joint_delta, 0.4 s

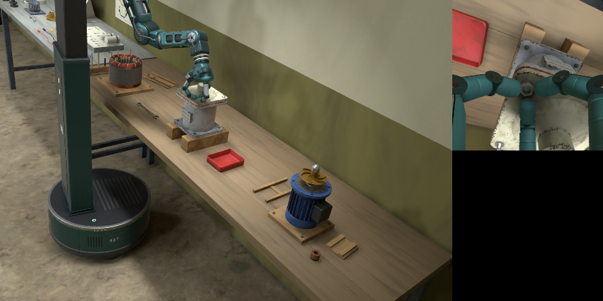R joints 62 25 83 -18 -73 -153, 285 -453 231, 0 1 -100, -1 100 1, 17, tips 0 -17 136, 15 8 136, -14 8 136. Torso joints 833. Base. Camera -478 -1921 986, 46 73 -51, 88 -46 13

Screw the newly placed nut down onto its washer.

R516489517569525393499t500500501i500500500m500500500 B500500500
